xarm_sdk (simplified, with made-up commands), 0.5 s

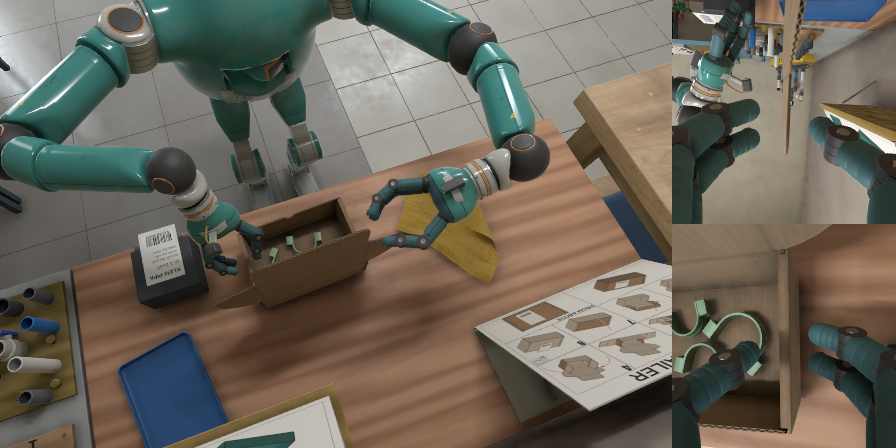R 592 -151 889, 43 18 -89, 7 -98 -17, 34, tips 0 -26 145, 12 25 147, -12 25 147. L 668 92 1048, 5 -96 -27, 100 5 -1, 34, tips 0 26 146, 12 -25 146, -12 -25 147. Base. Camera 854 -64 1646, -33 13 -93, 34 94 1
right.set_servo_cartesian([591.6, -150.9, 889.3, -169.2, -25.6, -0.9])
right.set_gripper_position(226)
right.move_thumb(0.0, -25.6, 145.2)
right.move_index(11.5, 25.1, 146.6)
right.move_middle(-11.5, 24.9, 146.6)
left.set_servo_cartesian([667.9, 92.1, 1047.6, -178.7, 74.1, 94.1])
left.set_gripper_position(230)
left.move_thumb(0.0, 26.4, 145.9)
left.move_index(11.5, -24.8, 146.5)
left.move_middle(-11.5, -24.8, 146.7)
base.move(0.0, 0.0, 0.0)

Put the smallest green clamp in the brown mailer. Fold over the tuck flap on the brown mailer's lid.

right.set_servo_cartesian([591.5, -148.9, 875.9, -169.1, -25.6, -1.4])
right.set_gripper_position(159)
right.move_thumb(0.0, -21.6, 145.2)
right.move_index(11.5, 20.1, 146.6)
right.move_middle(-11.5, 19.9, 146.6)
left.set_servo_cartesian([667.0, 76.9, 1047.9, -179.0, 74.0, 93.9])
left.set_gripper_position(149)
left.move_thumb(0.0, 19.3, 145.9)
left.move_index(11.5, -19.8, 146.5)
left.move_middle(-11.5, -19.8, 146.7)
base.move(0.2, 0.1, 0.0)
